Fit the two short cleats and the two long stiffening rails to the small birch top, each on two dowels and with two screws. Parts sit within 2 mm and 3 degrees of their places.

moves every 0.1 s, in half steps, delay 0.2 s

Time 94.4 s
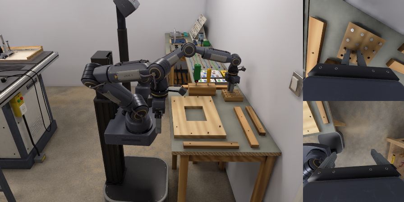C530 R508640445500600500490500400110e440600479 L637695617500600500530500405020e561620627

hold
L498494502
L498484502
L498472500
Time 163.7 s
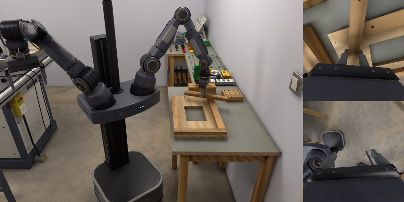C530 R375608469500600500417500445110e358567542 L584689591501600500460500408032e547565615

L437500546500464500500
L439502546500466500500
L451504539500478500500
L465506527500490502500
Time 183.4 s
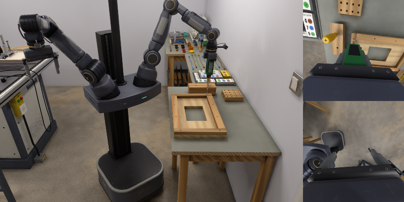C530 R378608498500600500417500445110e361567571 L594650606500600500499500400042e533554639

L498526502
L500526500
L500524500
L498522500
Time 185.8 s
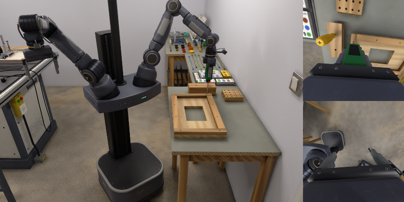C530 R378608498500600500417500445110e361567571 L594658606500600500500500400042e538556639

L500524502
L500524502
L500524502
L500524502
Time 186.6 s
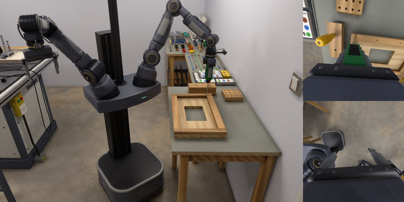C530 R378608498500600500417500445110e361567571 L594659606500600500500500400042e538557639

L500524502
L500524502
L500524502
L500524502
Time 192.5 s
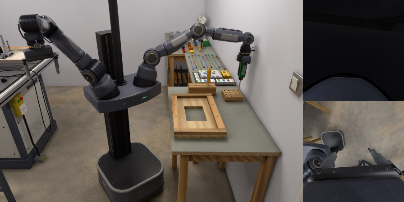C530 R378608498500600500417500445110e361567571 L652660616500600499499499400042e576593632

L498448500e498496500
L494448497e496490501
L474460483e480466503
L449472464
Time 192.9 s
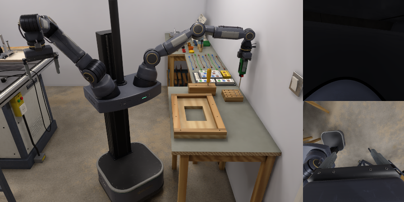C530 R378607498500600500417500445110e361567571 L652652616500600500499500400042e575592632

L429484447
L415490436
L411494433500500500500
L413496433
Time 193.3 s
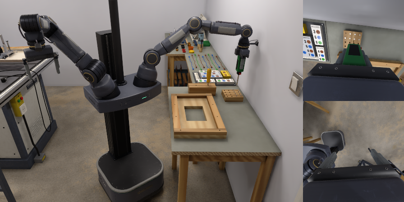C530 R378607498500600500417500445110e361567571 L643647609500600500499500400042e568581633

L410496431
L413496433e466466498
L415496434
L415496434
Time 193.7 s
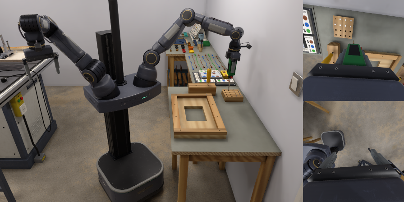C530 R378608498500600500417500445110e361567571 L624647594500600500499500400042e558569632

L417496434
L424496441
L442496457
L460496471
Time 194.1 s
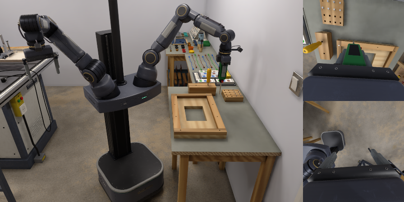C530 R378608498500600500417500445110e361567572 L606647579500600500499500400042e552564631

L482496486
L494498497
hold
hold
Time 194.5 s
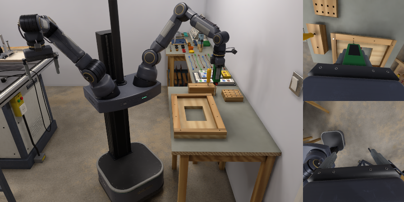C530 R378608498500600500417500445110e361567572 L597646572500600500499500400042e550562629

L500496502
hold
L507498507
L521500519
L539504533
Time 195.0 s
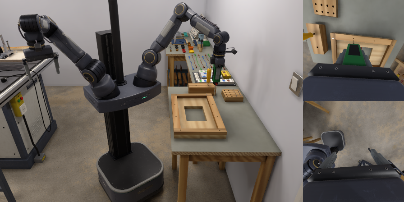C530 R378608498500600500417500445110e361567572 L597647572500600500499500400042e550562629

L557508547
L568510558e524520513
L577510565e530526514
L579510564e532528512
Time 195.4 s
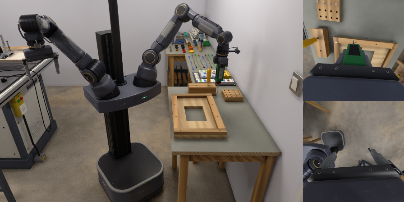C530 R378608498500600500417500445110e361567572 L604648578500600500499500400042e552564630

L579510564
L577512563
L577512563
L577510563
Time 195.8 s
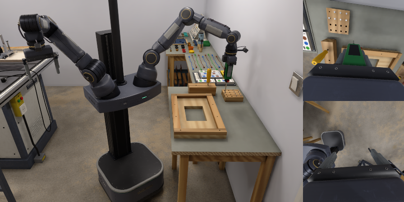C530 R378608498500600500417500445110e361567572 L622651592500600500499500400042e559570633

L577510565
L572510561
L568508556
L556506545
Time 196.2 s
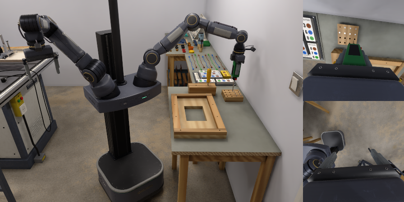C530 R378608498500600500417500445110e361567572 L637653604499600500499500400042e567580633

L541506533
L523504519
hold
hold
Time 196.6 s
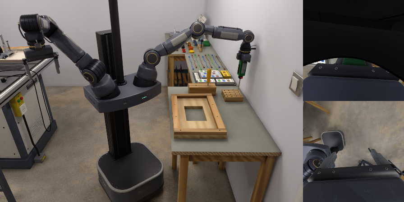C530 R378607498500600500417500445110e361567572 L651657616499600500499500400042e575591632

hold
hold
L496500502
L494504503
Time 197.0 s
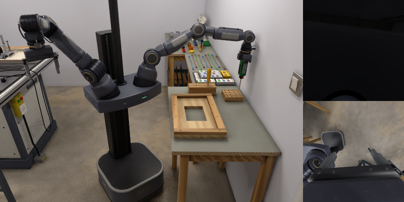C530 R378608498500600500417500445110e361567572 L652657616500600500499500400042e576593632

L494508501
L496508501
L498510500
L498510500
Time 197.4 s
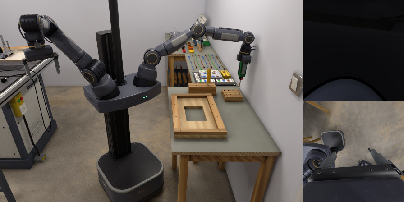C530 R378608498500600500417500445110e361567572 L652659616500600500499500400042e575592632

L496508501
hold
hold
hold
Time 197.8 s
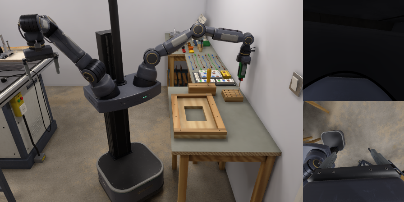C530 R378608498500600500417500445110e361567572 L652660616500600500499500400042e576592632

hold
hold
hold
hold
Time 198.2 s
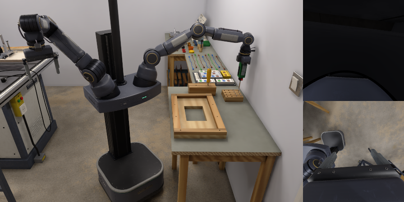C530 R378608498500600500417500445110e361567572 L652660616500600500499500400042e576592633

hold
hold
hold
hold
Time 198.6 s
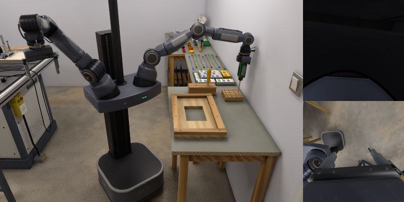C530 R378608498500600500417500445110e361567572 L652660616500600500499500400042e576592633

hold
hold
hold
hold
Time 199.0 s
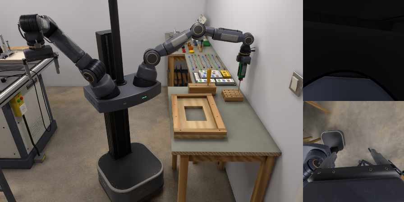C530 R378608498500600500417500445110e361567572 L652660616500600500499500400042e576592633

hold
hold
hold
hold
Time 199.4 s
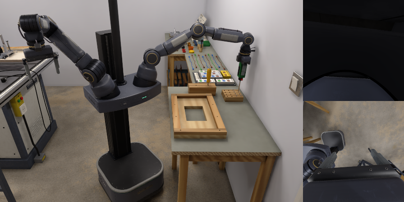C530 R378608498500600500417500445110e361567572 L652660616500600500499500400042e576592633

hold
hold
hold
hold
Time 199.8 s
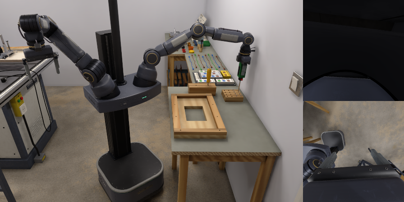C530 R378608498500600500417500445110e361567572 L652660616500600500499500400042e576592633

hold
hold
L498494502
L498484502
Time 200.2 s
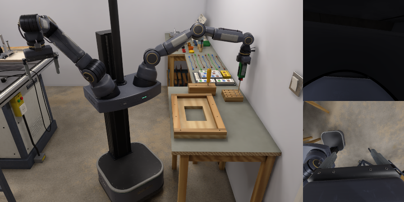C530 R378608498500600500417500445110e361567572 L652660616500600500499500400042e576592633

L498468502
L498452500
L498446500
L494448497e496494499
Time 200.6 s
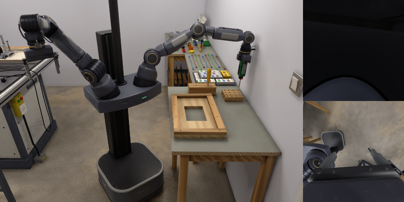C530 R378607498500600500417500445110e361567572 L652657617500600500499500400042e575592632

L475458481e483472506
L451474464
L429484447
L415492438
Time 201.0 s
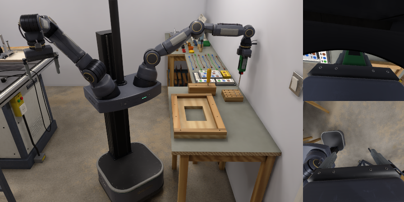C530 R379607498500600500417500445110e361567571 L650648615500600500499500400042e573589632

L411494433
L410494431
L410496431
L411496433
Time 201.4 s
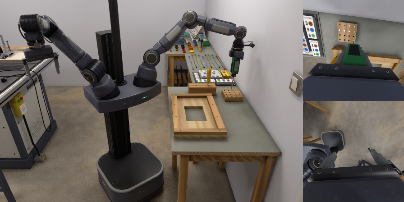C530 R378608498500600500417500445110e361567572 L633647602500600500499500400042e563574633

L413496435e467472496
L413496433e473476495
L417496436e477480493
L424496441
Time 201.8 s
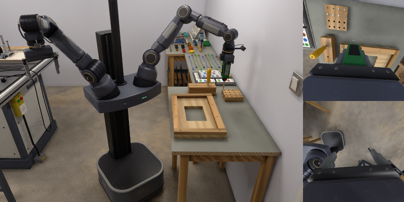C530 R378608498500600500417500445110e361567571 L612647585500600500499500400042e554566632

L442496457
L462496471
L480496484
hold
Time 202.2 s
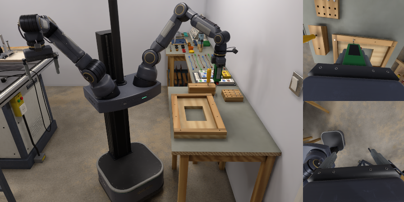C530 R378608497500600500417500445110e361567572 L598646573500600500499500400042e550562630

hold
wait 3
L501498504
hold
hold
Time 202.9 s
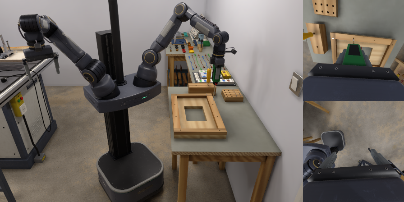C530 R378608498500600500417500445110e361567572 L596646572500600500499500400042e550562629

hold
L500506500
L500516500
L498518502
L498516502
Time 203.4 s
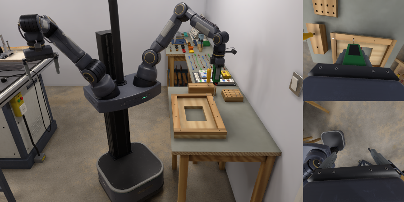C530 R378608498500600500417500445110e361567572 L597647572500600500499500400042e550562629

L498520502
L498524502
L500526502
L500526502
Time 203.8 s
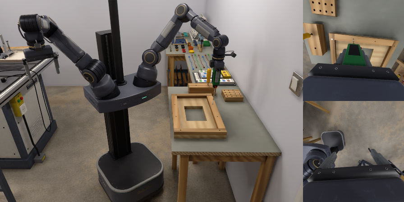C530 R378608498500600500417500445110e361567572 L596652572500600500499500400042e552563629

L498524502
L496524502
L498526502
hold
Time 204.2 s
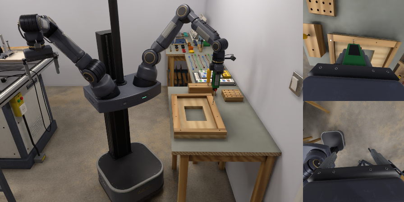C530 R378608498500600500417500445110e361567571 L597656572500600500499500400042e553564628

L501526504
hold
L501528504
hold
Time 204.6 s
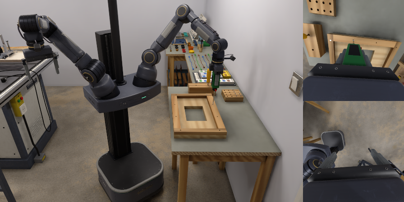C530 R378608498500600500417500445110e361567572 L596657572501600500499500400042e553564628

hold
L500528502
hold
hold
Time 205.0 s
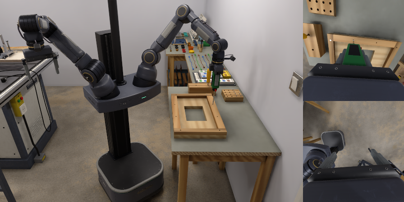C530 R378608498500600500417500445110e361567572 L596657572500600500500500400042e554565628

L501528504
hold
hold
L500526502
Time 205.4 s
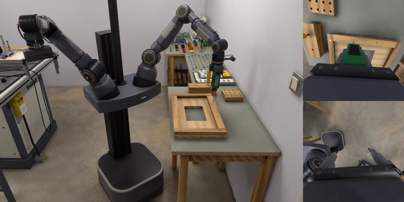C530 R378608498500600500417500445110e361567572 L596657572500600500500500400042e554565627

L500526502
hold
hold
hold
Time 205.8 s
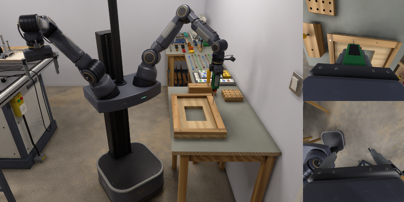C530 R378608498500600500417500445110e361567572 L596658572500600500500500400042e554565627

L500526502
L500526502
L500526502
L501526504
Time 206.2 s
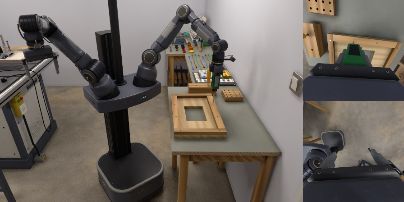C530 R378608498500600500417500445110e361567572 L596658572500600500500500400042e554565627

L501526504
L500526502
L500528502
hold
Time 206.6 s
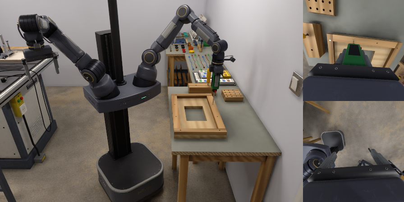C530 R378608498500600500417500445110e361567572 L596658572500600500500500400042e554565627

hold
hold
L500528502
hold
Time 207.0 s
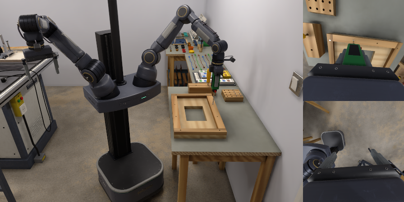C530 R378608498500600500417500445110e361567572 L596659572500600500500500400042e554565627

hold
hold
L501528504
hold
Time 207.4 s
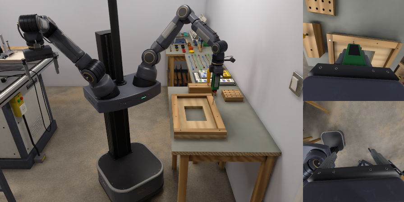C530 R378608498500600500417500445110e361567572 L596659572500600500501500400042e554565627

hold
L500528502
hold
hold
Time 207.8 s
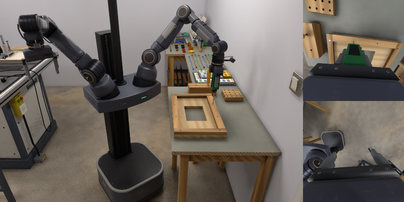C530 R378608498500600500417500445110e361567572 L596659572500600500501500400042e554565627

L500528502
hold
L500528502
hold
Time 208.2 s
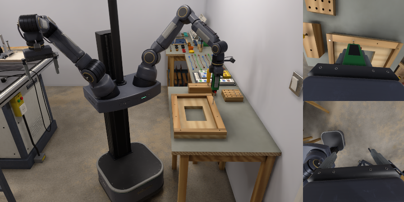C530 R378608498500600500417500445110e361567572 L596660572500600500501500400042e555566627

L500528502
hold
hold
hold
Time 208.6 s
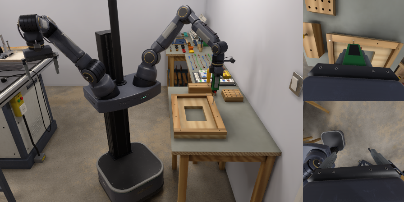C530 R378608498500600500417500445110e361567572 L596660572500600500501500400042e555566627

hold
L498516502
L498504502
L500486502
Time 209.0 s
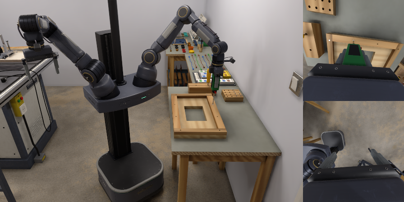C530 R378608498500600500417500445110e361567572 L596660572500600500502500400042e555566627

L503470506
L520466518
L544478531e508506513
L566492546e520518516
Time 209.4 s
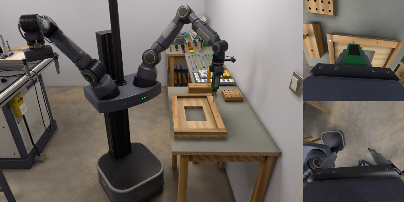C530 R378607497500600500417500445110e361567571 L597658573500600500499500400042e553565628

L582498556
L584498558
L586500559
L586500559
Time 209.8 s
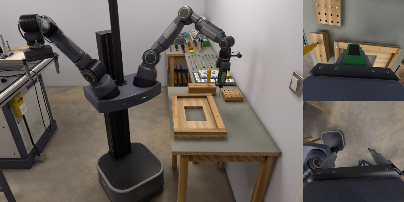C530 R378608498500600500417500445110e361567571 L608655580500600500499500400042e557568630

L586500557
L584500558
L584502558
L580500554
